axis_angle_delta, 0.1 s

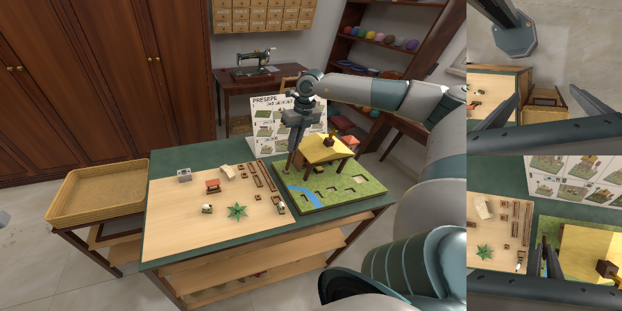R 533 -512 975, -1 1 -100, -21 -98 0, 11. L 463 316 1150, 0 0 -100, 0 100 0, 128. Base. Head -27 41. Camera 130 -39 1447, 67 -34 -67, -45 -89 0

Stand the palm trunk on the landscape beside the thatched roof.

right position: 0.1 -0.1 -0.2; rotation: -0.68 -0.73 0.06 0.4; gripper: 0.0
left position: 0.0 0.0 0.0
base: 0.0 0.0 0.0
